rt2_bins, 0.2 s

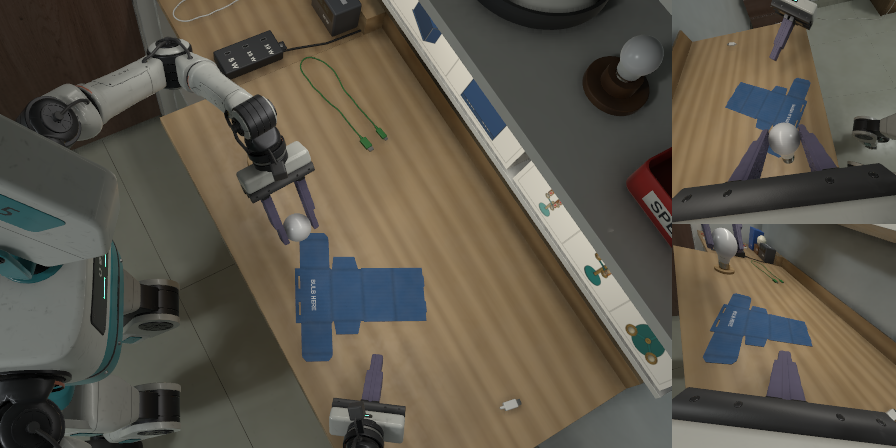R 607 -135 63, 30 79 -53, 95 -22 20, 0. L 470 118 147, 29 -47 -83, -89 -44 -6, 53. Base. Camera 374 -364 1373, 13 37 -92, 99 -9 10

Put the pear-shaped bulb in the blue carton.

0 128 128 128 128 128 128 255 132 115 118 152 138 116 165 128 128 128
